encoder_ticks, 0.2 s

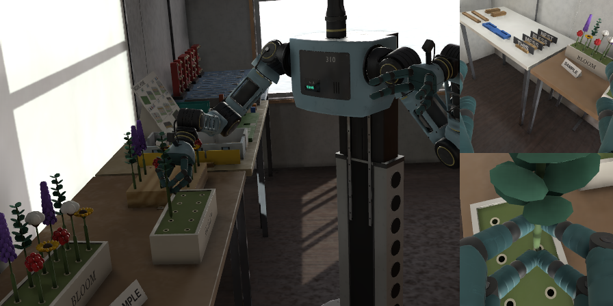R joints 37 25 -35 91 35 -60 98, 646 -114 177, 67 34 -66, 45 -89 0, 2, tips 19 -8 130, 19 11 131, -19 5 130, -19 -5 130. L joints -12 30 71 142 -97 81 -92, 376 429 436, 96 -14 -23, -11 -99 13, 112, tips 19 66 131, 19 -66 131, -19 -66 131, -19 66 131. Torso joints 769. Base. Camera 1567 1211 752, -63 -72 -29, -74 67 -8
2468,2333,1652,3089,2443,1361,3160,2,19,-8,130,19,11,131,-19,5,130,-19,-5,130,1913,2392,2853,3658,940,2966,998,112,19,66,131,19,-66,131,-19,-66,131,-19,66,131,769,0,0,2048

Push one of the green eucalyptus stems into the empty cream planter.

2463,2335,1653,3083,2445,1370,3154,0,19,8,122,19,-15,116,-19,-16,117,-19,17,116,1913,2392,2853,3658,940,2966,998,112,19,66,131,19,-66,131,-19,-66,131,-19,66,131,769,0,0,2048
